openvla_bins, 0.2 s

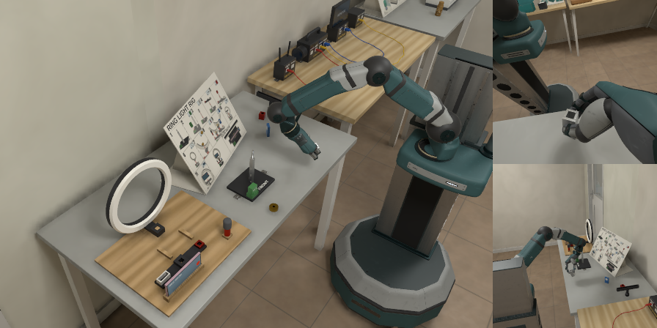R 259 -60 1705, 42 18 89, 45 81 -37, 20, tips 14 27 124, 21 62 125, 4 62 125. Base. Camera 1148, 3 -76 -65

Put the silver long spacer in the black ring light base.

119 126 123 143 135 153 14 128 128 128 128 128 128 128 128 128 128 128 128
